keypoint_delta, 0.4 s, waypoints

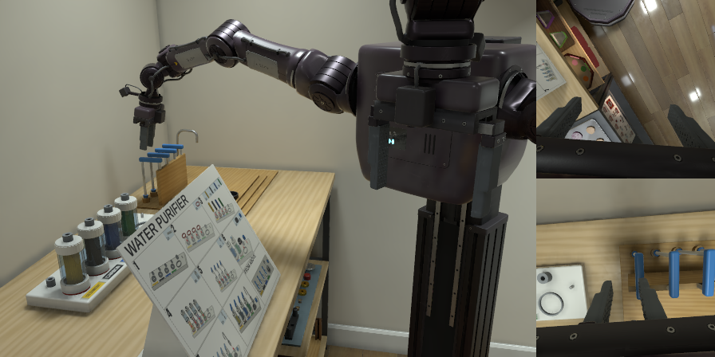R -377 376 1473, -19 98 4, 21 0 98, 32. L 165 185 503, 0 100 0, 68 0 -73, 110. Base. Camera 1363, -1 32 95, 100 2 0

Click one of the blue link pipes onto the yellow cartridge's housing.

R502522522496498501498498501 L500500499 B500500500
